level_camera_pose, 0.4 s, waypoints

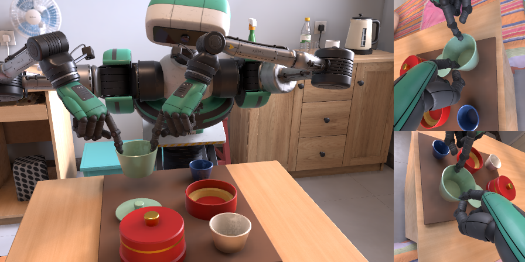R -233 327 779, -14 99 7, 89 16 -43, 0, tips 33 79 94, 30 113 120, 5 40 64, -10 37 58, -22 37 54. L -36 330 809, 11 99 10, 73 -15 67, 0, tips 33 -78 95, 30 -115 120, 5 -40 64, -10 -37 59, -22 -37 54. Base. Camera 1194, 0 36 93, 100 0 0
R442582445486599507589516457000t500500500i500500500m500500500r500500500l500500500 L491582452511599510573485567000t500500500i500500500m500500500r500500500l500500500 B500500500

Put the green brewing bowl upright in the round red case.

R455577437485599507588517456000i494482505m500500501l501500501 L505578444511599510572485568000t500500501i493521506r500500501
